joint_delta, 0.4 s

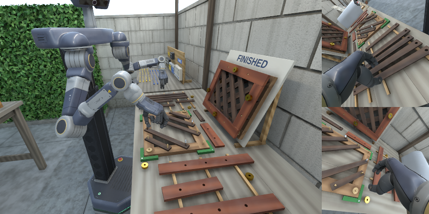R joints 77 38 -66 118 43 -88 3, 438 -285 173, 0 1 -100, 99 17 0, 41, tips 15 19 125, 24 74 126, 6 75 125, -10 40 66, -22 39 59. L joints 102 57 -76 80 92 -100 -93, 307 460 99, 0 -1 -100, -33 94 0, 40, tips 15 -19 125, 23 -74 125, 6 -74 125, -10 -40 66, -21 -39 59. Torso joints 633. Base. Camera 599 -843 536, -21 88 -43, 98 21 -4

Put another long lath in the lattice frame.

Rt500501500i500500500m500499501r500501500l500499500 L499490492484484510481500t500500500i500501500m500501500r500500499l500500499 B500500500
